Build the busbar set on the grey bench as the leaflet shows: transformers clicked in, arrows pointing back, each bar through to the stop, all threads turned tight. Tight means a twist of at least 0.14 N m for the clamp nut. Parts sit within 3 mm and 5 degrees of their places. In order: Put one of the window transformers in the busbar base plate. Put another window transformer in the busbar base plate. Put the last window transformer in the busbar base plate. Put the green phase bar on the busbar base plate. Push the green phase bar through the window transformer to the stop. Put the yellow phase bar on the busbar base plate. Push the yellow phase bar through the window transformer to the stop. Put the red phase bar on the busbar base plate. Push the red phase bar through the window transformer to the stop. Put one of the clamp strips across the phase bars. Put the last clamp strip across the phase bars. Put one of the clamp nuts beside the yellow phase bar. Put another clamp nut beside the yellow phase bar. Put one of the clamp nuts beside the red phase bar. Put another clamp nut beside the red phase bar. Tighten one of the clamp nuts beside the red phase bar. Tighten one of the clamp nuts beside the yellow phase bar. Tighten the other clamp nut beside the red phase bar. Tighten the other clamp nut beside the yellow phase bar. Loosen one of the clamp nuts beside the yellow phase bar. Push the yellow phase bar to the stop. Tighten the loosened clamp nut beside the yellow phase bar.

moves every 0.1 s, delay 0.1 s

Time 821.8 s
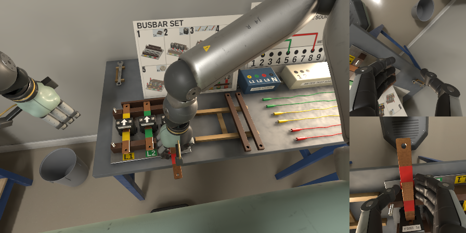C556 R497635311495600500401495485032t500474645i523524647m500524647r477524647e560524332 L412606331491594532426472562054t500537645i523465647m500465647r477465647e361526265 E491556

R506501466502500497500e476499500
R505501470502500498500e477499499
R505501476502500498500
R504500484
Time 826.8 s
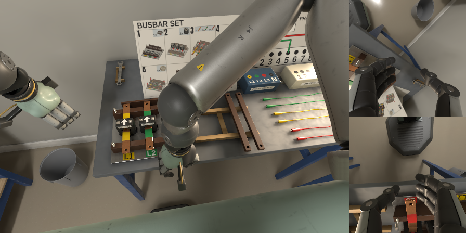C556 R501635297501600501401501484034t500473645i523525647m500525647r477525647e551523332 L412606331491594532426472562054t500537645i523465647m500465647r477465647e362526265 E491556

R515500504
R508500510
R502499513
R499499514
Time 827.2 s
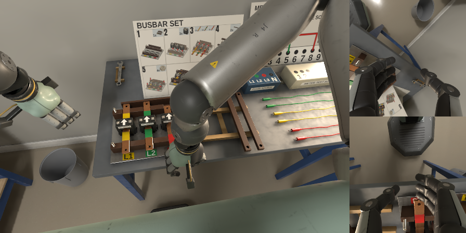C556 R505635300501600500401501485034t500473645i523525647m500525647r477525647e557523332 L412606331491594532427472562054t500537645i523465647m500465647r477465647e361526265 E491556

R498500513
R498500513
R499499513
R499499513
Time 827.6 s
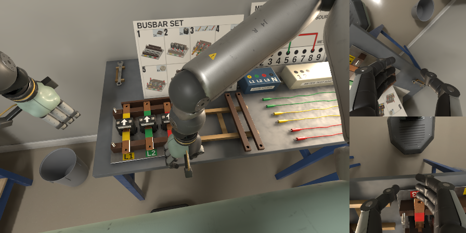C556 R504635306501600499401501485034t500473645i523525647m500525647r477525647e560523332 L412606331491594532426472562054t500537645i523465647m500465647r477465647e362526265 E491556

R500500509
Rr500499500
hold
R501499499501500500500
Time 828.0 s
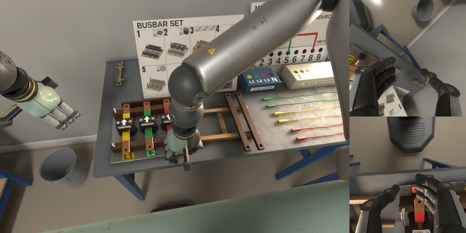C556 R504635309501600499401501484034t500473645i523525647m500525647r477525647e561523332 L412606331491594532426472562054t500537645i523465647m500465647r477465647e361526265 E491556

hold
hold
R502499492t500503500i500497500m500497500r500497500
R505498487t500502500i500498500m500498500r500498500
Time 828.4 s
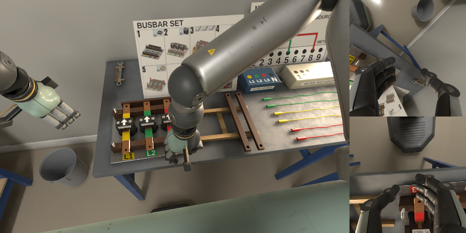C556 R504635309501600500401501484034t500473645i523525647m500525647r477525647e561523331 L412606331491594532426472562054t500537645i523465647m500465647r477465647e361526265 E491556

R517497496501500501500t500507498i500496499m500496499r500496499
R530497510503500502500t500512496i500493498m500493498r500493498e536495494
R541497521504501502500t500500501i500499500m500499500r500499500e551495489
R546497528505501502500t500497502e559498484
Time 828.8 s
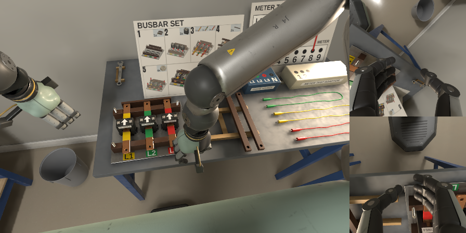C556 R513634310499600503401500485020t500481643i523519646m500519646r477519645e568522330 L412606331491594532426472562054t500537645i523465647m500465647r477465647e362526265 E491556

R548497530505501501500t500495502m500503501e562504480
R547497530504500500500e563514477
R547497529503500499500e559518474
R547497530502501499500
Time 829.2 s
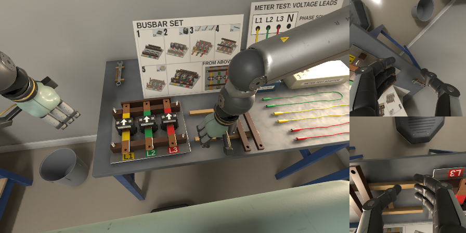C556 R533633323498600509401499485027t500477645i523521647m500521646r477521646e595524322 L412606331491594532426472562054t500537645i523465647m500465647r477465647e361526265 E491556

R547496530502501499500e547519469
R547496530
R547497530500501499500
R545497529
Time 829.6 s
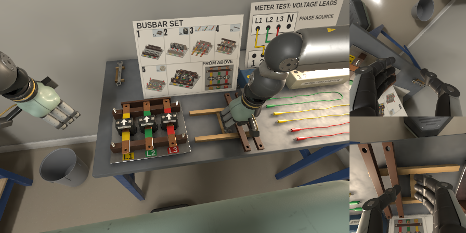C556 R556631338499600510401500487027t500477645i523521647m500522646r477521646e619533304 L412606331491594532427472562054t500537645i523465647m500465647r477465647e361526265 E491556

R538497525
R530498519501500500500
R519498511
R510498506
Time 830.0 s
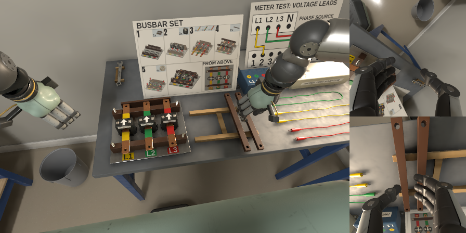C556 R568631346498600510401500487027t500477645i523521647m500522646r477521646e625536298 L412606331491594532427472562054t500537645i523465647m500465647r477465647e361526265 E491556

R503499502
hold
R500499499
hold
hold
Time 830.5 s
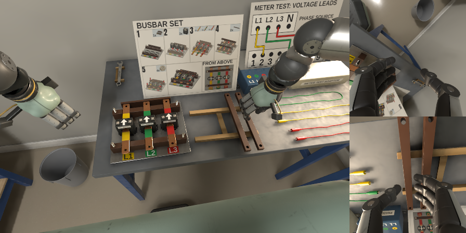C556 R570631347499599510401500487027t500477645i523521647m500522646r477521646e626536296 L412606331491594532427472562054t500537645i523465647m500465647r477465647e361526265 E491556

hold
R499499499
R498499499
hold
hold
